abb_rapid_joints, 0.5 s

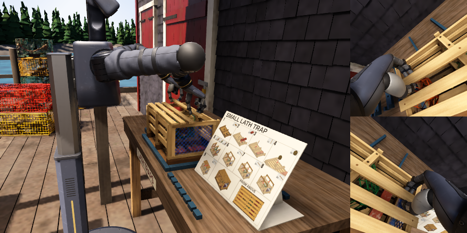R joints 102 46 -108 130 55 -75 90, 461 -136 238, -5 0 -100, 100 2 -5, 21, tips 14 28 124, 23 64 125, 6 64 125, -10 42 56, -22 41 51. L joints 101 46 -107 131 55 -78 92, 454 139 238, -5 0 -100, -100 -2 5, 21, tips 15 -29 124, 24 -65 125, 7 -65 125, -10 -43 56, -22 -42 51. Torso joints 820. Base. Camera -2 -1225 545, 31 91 -27, 95 -32 2
T_ROB_R: MoveAbsJ [102.0,46.2,-108.1,130.3,54.9,-75.1,90.2], vmax, fine, tool0;
T_ROB_R: g_MoveTo 20.8;
T_ROB_R: Set_thumb [14.4,28.5,123.7];
T_ROB_R: Set_index [23.0,64.2,125.2];
T_ROB_R: Set_middle [5.7,64.4,125.0];
T_ROB_R: Set_ring [-9.9,42.5,56.0];
T_ROB_R: Set_little [-21.6,41.4,51.2];
T_ROB_L: MoveAbsJ [100.7,46.5,-106.6,131.4,54.9,-78.0,92.4], vmax, fine, tool0;
T_ROB_L: g_MoveTo 20.8;
T_ROB_L: Set_thumb [15.2,-28.9,124.0];
T_ROB_L: Set_index [23.9,-64.8,124.9];
T_ROB_L: Set_middle [6.8,-64.7,125.3];
T_ROB_L: Set_ring [-10.0,-43.0,55.5];
T_ROB_L: Set_little [-21.8,-41.9,50.5];
Set_torso [820.5];
Set_base [0.0,0.0,0.0];

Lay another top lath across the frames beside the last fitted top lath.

T_ROB_R: MoveAbsJ [101.5,46.3,-108.3,130.1,54.9,-74.6,89.6], vmax, fine, tool0;
T_ROB_R: g_MoveTo 6.2;
T_ROB_R: Set_thumb [16.1,47.4,117.8];
T_ROB_R: Set_index [21.9,54.9,122.7];
T_ROB_R: Set_middle [5.8,56.2,121.5];
T_ROB_R: Set_ring [-10.4,42.0,56.4];
T_ROB_R: Set_little [-21.0,40.5,52.0];
T_ROB_L: MoveAbsJ [100.2,46.4,-106.9,131.5,54.4,-77.9,92.7], vmax, fine, tool0;
T_ROB_L: g_MoveTo 6.1;
T_ROB_L: Set_thumb [16.9,-47.7,118.0];
T_ROB_L: Set_index [22.7,-56.8,122.6];
T_ROB_L: Set_middle [5.6,-55.3,121.4];
T_ROB_L: Set_ring [-10.1,-43.3,55.4];
T_ROB_L: Set_little [-21.3,-41.4,51.3];
Set_base [0.1,0.0,0.0];
